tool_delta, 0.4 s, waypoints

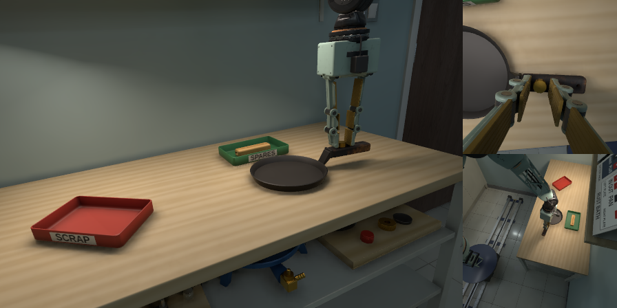R 281 231 702, 0 100 0, 98 0 17, 33. Camera 1115, -3 34 94, 100 8 0

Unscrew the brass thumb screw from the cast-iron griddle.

R500500500500500576500
